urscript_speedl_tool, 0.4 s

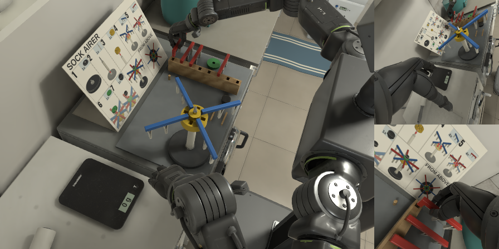R 14 819 908, -3 100 -4, -93 -1 37, 7, tips 12 28 104, 20 48 106, 5 48 105, -8 33 51, -17 33 46. L 21 595 219, 4 100 -8, 50 -8 -86, 81, tips 13 10 103, 18 -89 104, 3 -90 105, -11 -90 102, -24 -88 86. Base. Camera 939, 6 83 55, 100 -7 0

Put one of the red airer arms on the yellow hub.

speedl(in_tool([0.177, -0.053, -0.184, 0.15, -0.12, -0.81]), a=5) # right
rq_move(255) # right
set_thumb([0.000, 0.000, 0.000]) # right
set_index([0.000, 0.000, 0.000]) # right
set_middle([0.000, 0.000, 0.000]) # right
set_ring([0.000, 0.000, -0.003]) # right
set_little([0.000, 0.000, -0.003]) # right
speedl(in_tool([0.000, 0.000, 0.000, 0.00, 0.00, 0.00]), a=5) # left
rq_move(0) # left
set_thumb([0.000, 0.000, 0.000]) # left
set_index([0.000, 0.000, 0.000]) # left
set_middle([0.000, 0.000, 0.000]) # left
set_ring([0.000, 0.000, 0.000]) # left
set_little([0.000, 0.000, 0.000]) # left
set_base([0.000, 0.000, 0.000])
